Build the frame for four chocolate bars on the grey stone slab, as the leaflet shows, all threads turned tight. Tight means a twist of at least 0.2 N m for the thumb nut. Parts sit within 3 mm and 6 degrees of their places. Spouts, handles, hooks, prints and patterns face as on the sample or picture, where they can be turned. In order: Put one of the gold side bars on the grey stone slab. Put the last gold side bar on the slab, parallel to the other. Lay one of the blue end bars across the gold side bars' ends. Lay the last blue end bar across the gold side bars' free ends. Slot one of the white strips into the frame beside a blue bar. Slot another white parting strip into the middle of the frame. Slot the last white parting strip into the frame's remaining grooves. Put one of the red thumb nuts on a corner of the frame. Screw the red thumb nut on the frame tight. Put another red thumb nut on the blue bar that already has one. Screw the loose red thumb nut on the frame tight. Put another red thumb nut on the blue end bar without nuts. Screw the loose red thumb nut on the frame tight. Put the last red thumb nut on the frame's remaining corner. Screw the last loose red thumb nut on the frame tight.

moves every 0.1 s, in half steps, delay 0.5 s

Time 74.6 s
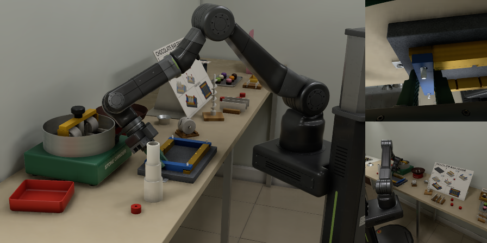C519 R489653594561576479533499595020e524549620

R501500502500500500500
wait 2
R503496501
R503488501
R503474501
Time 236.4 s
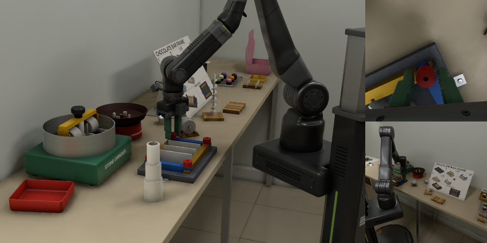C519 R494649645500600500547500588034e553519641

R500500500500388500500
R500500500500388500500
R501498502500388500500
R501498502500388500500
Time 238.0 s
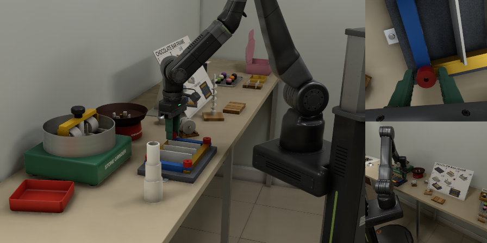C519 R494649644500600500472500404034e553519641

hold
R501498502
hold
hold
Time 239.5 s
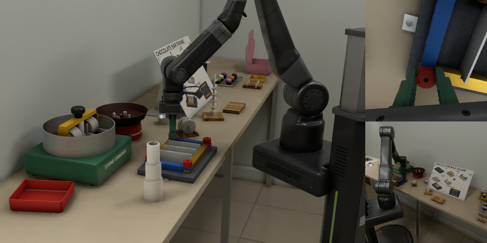C519 R494649645500600500501500400026e553519641

R500496500500612500500
R501496502500612500500
R501496502499612498500
R503496501499612498500
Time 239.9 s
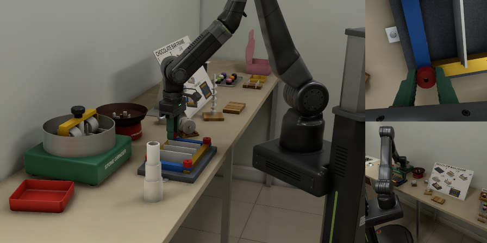C519 R494650644500600500440500420026e553519641

R503496501500612500500
R503496501500612500500
R503496501500612500500
R503496501499612498500
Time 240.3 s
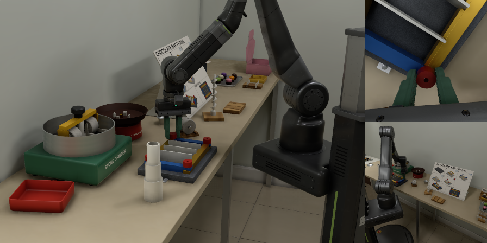C519 R494650644499600500400499490026e553519641

R503496501499612498500
R503496501499612498500
R503496501500612500500
R503496501500612500500
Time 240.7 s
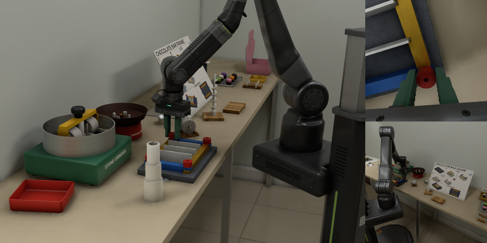C519 R494650644499600500426500568026e553519641

R502496499499612498500
R502496499500612500500
R502496499500612500500
R502496499500612500500
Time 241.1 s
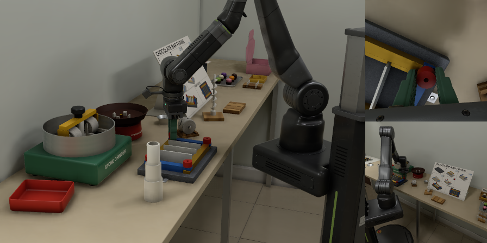C519 R494650645500600500501500600026e553519641

R502496499500612500500
R502496499500612500500
R502494499500612500500
R502494499500612500500
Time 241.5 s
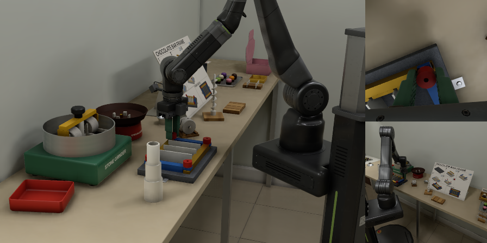C519 R494650645500600500575500566026e553519641

R502494499500612500500
R502494499500612500500
R502494499500604500510
R502494499500566500508
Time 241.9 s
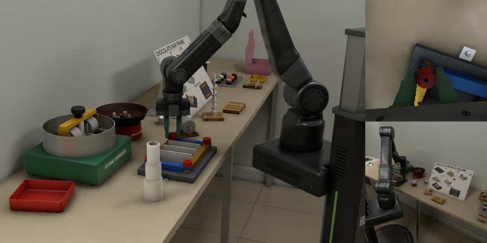C519 R494650645500600500599500489026e553519641

R502494499500524500500
hold
R502498499500492500500
R501500502500454500500
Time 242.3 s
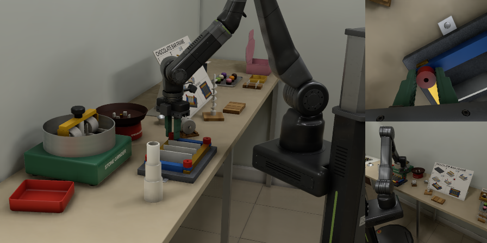C519 R494650645500600500559500419026e553519641

R501500502500412500500
R503500501500392500500
R503500501500388500500
R501498502500388500500
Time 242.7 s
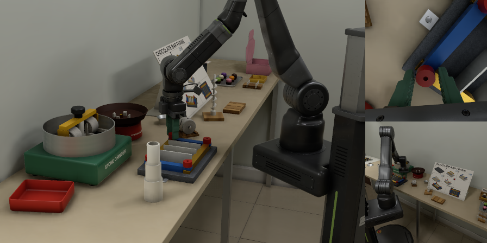C519 R494649644500600500542500409034e553519641

R501498502500388500500
R503498501498388501500
R503498501500388500500
R501498502500388500500
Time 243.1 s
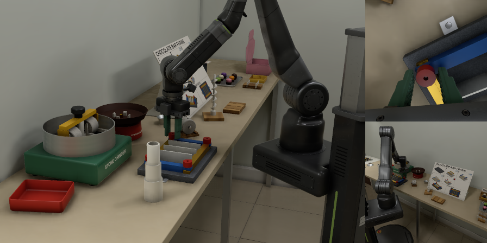C519 R494649644500600500588500453034e553519641

R500500500500388500500
R500500500500390500500
R503500501500390500500
R503498501500388500500
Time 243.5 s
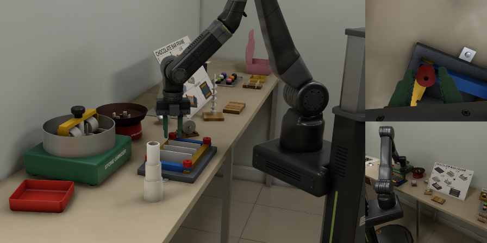C519 R494649644500600500594500534034e553519641

R503498501500388500500
R500498500500388500500
R501500502500388500500
R501500502500388500500
